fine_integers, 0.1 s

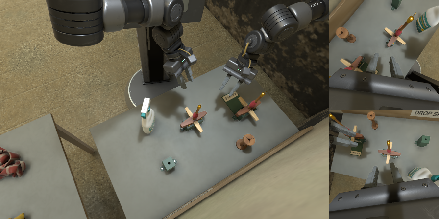R 408 60 983, 36 33 -87, 68 -73 0, 34. L 439 226 933, 32 -33 -89, -71 -70 0, 32. Base. Camera 775 -99 1604, -39 8 -92, 16 99 2
40765,6022,98265,-26765,-10505,-6987,3381,43882,22635,93334,26636,-11198,6439,3216,0,0,0

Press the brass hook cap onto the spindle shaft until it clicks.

40415,5891,98353,-26772,-10555,-6910,3381,43846,22655,93288,26635,-11196,6440,3216,-23,0,4
